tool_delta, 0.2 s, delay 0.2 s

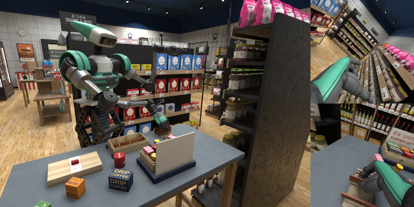R 89 470 1058, 34 93 15, 50 -5 -87, 0, tips 15 39 124, 24 53 125, 6 54 125, -9 40 61, -21 40 55. L 220 -87 1305, 88 13 -46, -45 -5 -89, 72, tips 15 12 123, 15 -106 124, 6 -43 74, -10 -40 66, -21 -39 60. Base. Camera 518, 0 26 97, 100 -1 0

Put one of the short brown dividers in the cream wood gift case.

R495503438506501484500t501513495i499493497m500493496r500500497l500500498 L500500500500500500499t500500500i500500500m500500500r500500500l500500500 B500500500
